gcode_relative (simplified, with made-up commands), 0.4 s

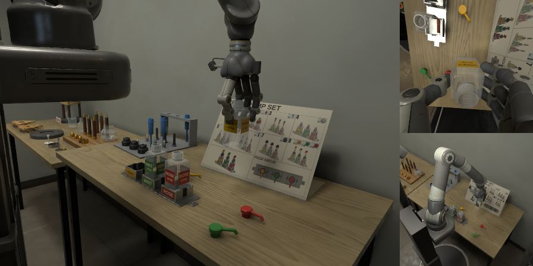R 511 38 255, 3 1 -100, 95 30 3, 52, tips 0 -38 175, 30 35 178, 0 38 178, -30 35 178. Base. Camera 1 -557 381, 53 82 -23, 84 -54 3

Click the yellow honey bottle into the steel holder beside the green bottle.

G91 G1 X-56.9 Y77.3 Z10.6 A0.0 B0.1 C-1.1 S36.8
